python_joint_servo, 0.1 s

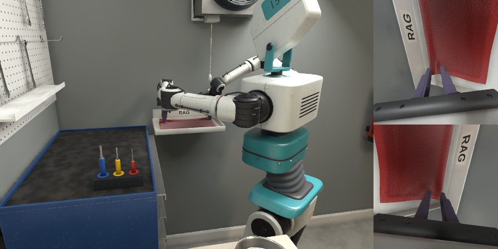R joints 117 27 -125 104 74 -75 23, 562 -212 35, 47 -33 -82, 67 -47 57, 26. L joints 89 10 -90 52 84 -55 -82, 717 7 37, 47 -33 -82, -67 48 -57, 26. Torso joints 389. Base. Camera -375 964 477, 65 -69 -32, -72 -69 1
right.servo_j([2.036, 0.467, -2.180, 1.813, 1.295, -1.309, 0.402])
right.gripper.move(0.026)
left.servo_j([1.561, 0.183, -1.566, 0.916, 1.473, -0.961, -1.427])
left.gripper.move(0.026)
torso.move(0.389)
base.move(0.000, 0.000, 0.000)

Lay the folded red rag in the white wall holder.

right.servo_j([2.101, 0.449, -2.134, 1.895, 1.338, -1.389, 0.458])
left.servo_j([1.611, 0.312, -1.561, 1.138, 1.444, -0.999, -1.319])
